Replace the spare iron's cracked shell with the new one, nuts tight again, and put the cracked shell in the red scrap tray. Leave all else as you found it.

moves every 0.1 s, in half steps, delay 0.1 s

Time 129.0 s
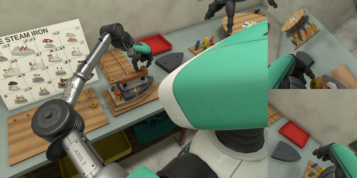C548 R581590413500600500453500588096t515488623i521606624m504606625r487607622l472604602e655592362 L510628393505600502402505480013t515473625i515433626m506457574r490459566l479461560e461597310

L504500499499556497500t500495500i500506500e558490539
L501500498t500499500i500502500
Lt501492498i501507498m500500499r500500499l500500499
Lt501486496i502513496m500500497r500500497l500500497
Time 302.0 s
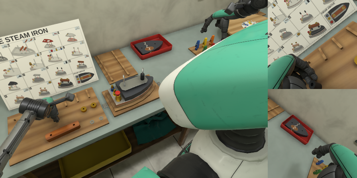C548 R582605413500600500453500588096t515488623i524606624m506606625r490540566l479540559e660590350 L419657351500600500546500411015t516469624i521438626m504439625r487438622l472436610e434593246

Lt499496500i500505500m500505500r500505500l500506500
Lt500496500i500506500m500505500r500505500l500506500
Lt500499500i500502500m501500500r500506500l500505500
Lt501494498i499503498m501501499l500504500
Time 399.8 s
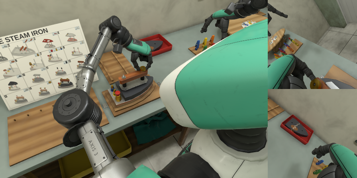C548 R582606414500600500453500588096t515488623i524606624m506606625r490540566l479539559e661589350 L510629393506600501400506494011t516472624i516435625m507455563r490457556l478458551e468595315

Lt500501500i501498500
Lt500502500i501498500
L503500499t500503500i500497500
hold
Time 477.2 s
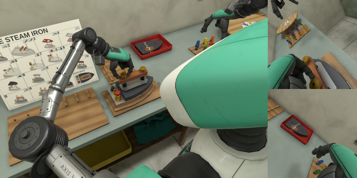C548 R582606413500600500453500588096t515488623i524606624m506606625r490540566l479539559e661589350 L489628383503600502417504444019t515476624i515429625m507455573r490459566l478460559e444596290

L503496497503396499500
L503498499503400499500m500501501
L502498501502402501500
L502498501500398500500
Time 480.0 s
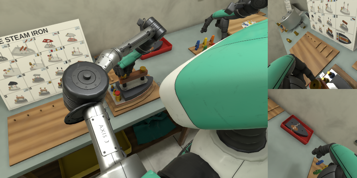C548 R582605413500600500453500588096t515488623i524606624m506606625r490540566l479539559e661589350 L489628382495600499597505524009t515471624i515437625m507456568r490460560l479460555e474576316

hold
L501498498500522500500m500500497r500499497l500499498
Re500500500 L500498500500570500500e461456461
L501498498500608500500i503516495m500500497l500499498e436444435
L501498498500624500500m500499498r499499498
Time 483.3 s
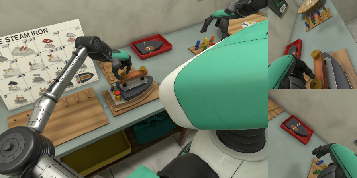C548 R582605413500600500453500588096t515488623i524606624m506606625r490540566l479539559e660590350 L489628383502600504444505418019t515477624i515429625m506457574r490460565l478461559e441592285

L503498499502402501500e501464496
L503498499500398500500
L503498499500390500500
L502498501500382500500
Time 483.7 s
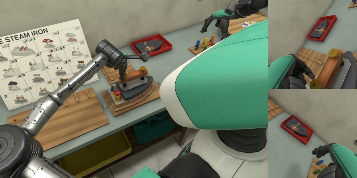C548 R582605413500600500453500588096t515488623i524606624m506606625r490540566l479539559e661589350 L490628382500600504512504401019t515477624i515429625m506457574r490460566l478461559e443585288

L502498501501376503500e565470588
L502498501499372502500
L503500499497372501500e595462592
L503502499497374501500t500495500i500505500e607446581
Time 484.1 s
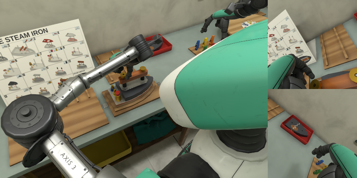C548 R582605413500600500453500588096t515488623i524606624m506606625r490540566l479539559e661589350 L490628382497600503584504446019t515477624i515429625m506457574r490460566l478461559e457580305

L500496500497374503500e607466571
L503496499497396501500i500505500e587494555
L503498499497442501500t500501500i500505500
Li500505500
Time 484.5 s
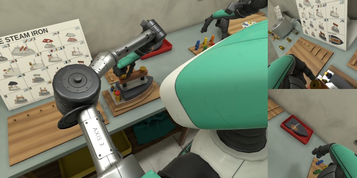C548 R582605413500600500453500588096t515488623i524606624m506606625r490540566l479539559e661589350 L490628382495600499598505521012t515472624i515434625m506457574r490460566l478461559e474576315

Lt500497499i500504499
Lt501489498i502509497m500500498r500500498l501500499
Lt501483496i502514495m500500497r500500497l501500497
Lt501484496i502515495m500500497
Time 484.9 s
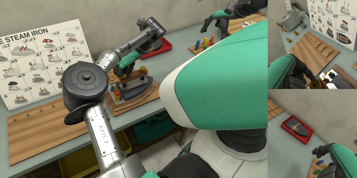C548 R582605413500600500453500588096t515488623i524606624m506606625r490540566l479539559e661589350 L489628382495600499597505524010t515472624i516437625m506457573r490460565l479461559e474576316

L503500499t501484495i502516494m500500497r500500497
Lm500500497r500500497l501499498
Lm500500497l501499498
Lt501485496i503516495m500500497r500500497l500499498
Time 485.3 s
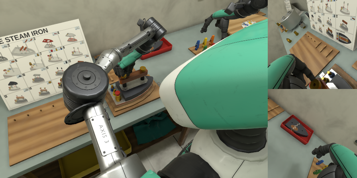C548 R582605413500600500453500588096t515488623i524606624m506606625r490540566l479539559e661589350 L490628382495600499597505524009t516470624i515436625m507456570r490460561l479460555e474576316

hold
L503498499500506500500m500500497r500499497l500500498
L502498501500544500500e472476476
Re500500500 L500498500500592500500i502518494m500500497l500499498e446448448
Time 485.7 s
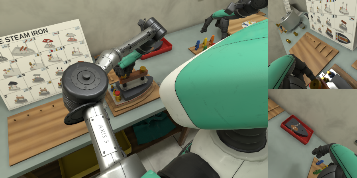C548 R582606413500600500453500588096t515488623i524606624m506606625r490540566l479539559e661589350 L490628382495600499600505504008t515469624i516436625m507456566r491459558l479460553e472574314

L501498498500620500500i502517495r499499499
L501498498500626500500i503518494m500499498r499499499
L500498500501626498500
L500500500501624498500
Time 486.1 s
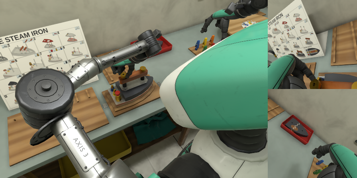C548 R582605413500600500453500588096t515488623i524606624m506606625r490540566l479539559e661589350 L490628382496600502573504432009t515469624i516436625m507455563r490458557l478459552e455570298

L500500500502620501500r500499499l500499499e429532418
L502500501502614501500
L501500503501606498500
L501500503501596498500e473540467
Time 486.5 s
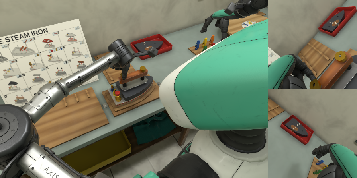C548 R582605413500600500453500588096t515488623i524606624m506606625r490540566l479539559e661589350 L490628382499600504501504400009t514470624i516436625m507455563r490458556l478458551e443577284

L499500502501592498500
L501500503500592500500
L501500503500592500500e503582528
L501500503501596498500t503483495i502515495r500499500e518594551
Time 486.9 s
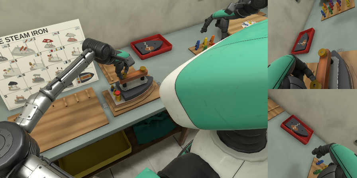C548 R582605413500600500453500588096t515488623i524606624m506606625r490540566l479539559e661589350 L490628383503600504434504425010t515472624i516438625m507455563r490458556l478458551e442588285

L499502502501608498500
L502502501500610500500t502487497i501510497
L503502499500572500500t499497499i500503499r500501500
L503502499500530500500t498501500i500499500
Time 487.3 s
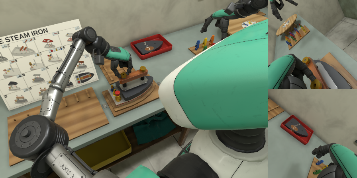C548 R582605413500600500453499588096t515488623i524606624m506606625r490540566l479539559e660590350 L490628383505600502404506474011t517472625i516438625m507455563r490457556l478458551e450598299

Lt498501500
Lt498501500i500498500
L500500500t498502500i500498500
Lt499504499i500495500m500501502r500500502l500501501
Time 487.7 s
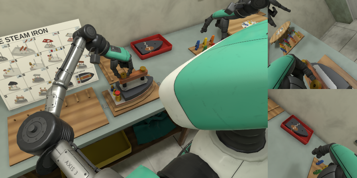C548 R582605413500600500453500588096t515488623i524606624m506606625r490540566l479539559e660590350 L490628383505600502403506477015t515475625i516435625m507455563r490458556l478458551e450598299

Lm500501506r500501504l500502504
Li499496500r500503504l501503504
Lt501500500m500500506r500501506l501501505
L500500500500488500500m500500505
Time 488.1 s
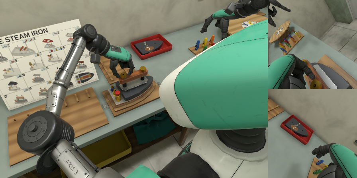C548 R582605413500600500453500588096t515488623i524606624m506606625r490540566l479539559e660590350 L490628383505600502403505477019t515478624i515430625m507457569r490460561l478461555e450598300

L498500499499444502500m500500505l500500503
L499500497499402502500t500499500m499500502r500500502e450486425
L499496496501390498500m499500502r500500502l500500502
L501494496503394499500r500500502
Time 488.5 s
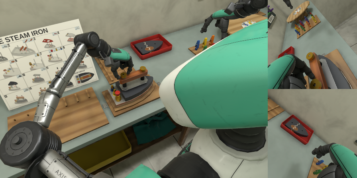C548 R582605413500600500453500588096t515488623i524606624m506606625r490540566l479539559e661589350 L490628383503600503437504423018t515477624i515430625m506457574r490460565l478461559e443595288

L503498497503400499500m500500501l501500501
L504498499503402499500
L503498499500402500500
L503498499500394500500
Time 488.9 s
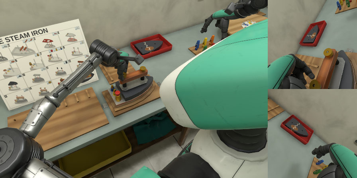C548 R582605413500600500453500588096t515488623i524606624m506606625r490540566l479539559e661589350 L490628382500600504502504400018t515477624i515430625m506457574r490460566l479461559e441588284

L502498501500384500500
L502498501502378501500
L502500501499374502500e572474592
L502500501497374501500e588472596
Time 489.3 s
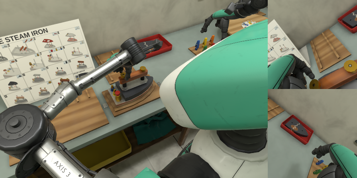C548 R582605413500600500453500588096t515488623i524606624m506606625r490540566l479539559e661589350 L490628382498600504570505428018t515477624i515430625m506457574r490460566l479461559e451583298

L503500499497374501500t500499500i500501500e602450586
L503498499497374503500t500493500i500507500e607456575
L501496498497378503500t500499500i500501500e602480565
L503498499497418501500t500494499i501506499m500500499r500500499l500500499e572496544
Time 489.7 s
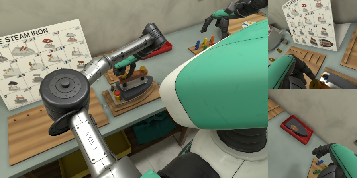C548 R582606413500600500453500588096t515488623i524606624m506606625r490540566l479539559e661589350 L490628382495600500600505508013t515473624i515433625m506457574r490460566l479461559e471576314

L500498500498464499500t500498500i500499500m500499500r500500501l500500501
L499498497
L501498496500500500500t500501501r500500501l500500501
Lt500496499i500506499m500500499r500500499l500500499
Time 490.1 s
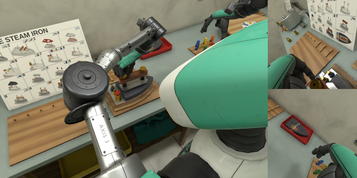C548 R582605413500600500453500588096t515488623i524606624m506606625r490540566l479539559e661589350 L490628382495600499597505524013t515472624i515432625m506456574r490460567l479461560e474575316

L500500500t501489497i502513497m500500497r500500497l500500497
Lt501484495i502518495
Lm500500497r500500497l501500497
Lt501485495m500500497r500500497
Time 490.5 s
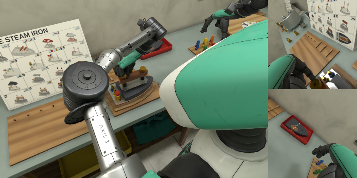C548 R582605413500600500453500588096t515488623i524606624m506606625r490540566l479539559e661589350 L490628382495600499597505524009t516470624i515436625m506456569r490460562l479461556e474575316

L498502499m500500497r500500497l501499498
Lm500500497r500500497l500500498
Lt501485496m500500497r500500497l500500498
hold
Lm500500497r500499497l500499498
L500500500500522500500
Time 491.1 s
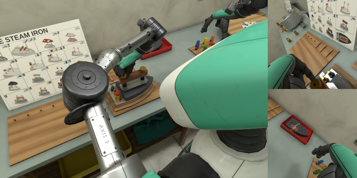C548 R582605413500600500453500588096t515488623i524606624m506606625r490540566l479539559e661589350 L490628382495600499597505523009t516470624i515436625m506456565r490459558l479460553e474576316

L499500502500570500500e458460462
L498500499500608500500m500499498r499499499l500499499e435448437
L499500497500624500500
L498500499500626500500
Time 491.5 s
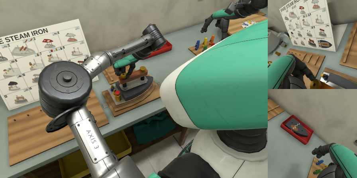C548 R582605413499600500453499588096t515488623i524606624m506606625r490540566l479539559e661589350 L489628382495600502592505461009t515470624i515436625m506455563r490458557l478459552e462568305

L499500502500628500500r500499499l500499499
L499500502500624500500
L499500502502618501500e434534420
L499502502503610499500
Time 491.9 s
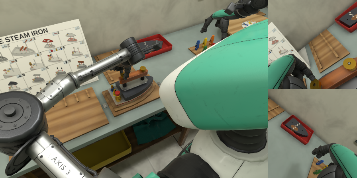C548 R582605413500600500453500588096t515488623i524606624m506606625r490540566l479539559e661589350 L489628382498600504519505402009t515470624i515436625m507455563r490458556l478458551e446573288

L499502502501602498500
L499502502501594498500
L499502502501592498500
L499502504501592498500e497572520
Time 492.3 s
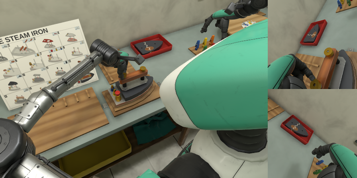C548 R582605413500600500453500588096t515488623i524606624m506606625r490540566l479539559e661589350 L489628382501600505454505411009t515470624i515436625m507455563r490458556l478458551e441583283

L501502504499592497500e511592542
L499504502499602497500
L499504502498614499500t501485496i502513496r500499500
L502502501499592497500t500493498i501507498
